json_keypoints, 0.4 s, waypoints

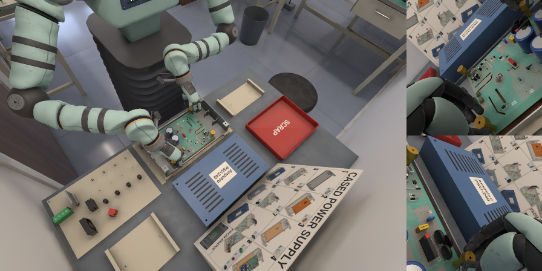R 468 -211 49, -1 1 -100, 93 36 -1, 8, tips 11 29 104, 17 50 105, 3 49 105. L 334 -26 49, 0 -1 -100, -100 -8 0, 20, tips 13 -23 105, 18 -55 105, 3 -56 105. Base. Camera 699 -352 731, -31 37 -88, 65 75 8
{"right": {"points": [469.0, -211.4, 168.6, 454.5, -215.8, 48.8, 481.0, -205.5, 48.5], "thumb": [10.8, 28.5, 104.2], "index": [17.3, 50.0, 104.9], "middle": [2.9, 49.2, 105.2]}, "left": {"points": [334.3, -24.9, 168.7, 314.0, -27.2, 48.8, 353.6, -24.1, 48.6], "thumb": [12.9, -23.2, 104.8], "index": [18.1, -55.3, 105.4], "middle": [3.1, -55.8, 105.4]}, "base": [0.0, 0.0, 0.000]}

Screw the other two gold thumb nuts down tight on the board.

{"right": {"points": [468.3, -211.3, 169.2, 458.4, -212.9, 49.2, 477.9, -208.4, 49.2], "thumb": [14.2, 41.2, 100.1], "index": [16.9, 42.1, 102.5], "middle": [3.6, 44.6, 103.5]}, "left": {"points": [333.6, -25.0, 168.7, 313.5, -27.1, 48.8, 352.6, -24.2, 48.6], "thumb": [13.1, -23.4, 104.8]}, "base": [-0.1, 0.0, 0.000]}
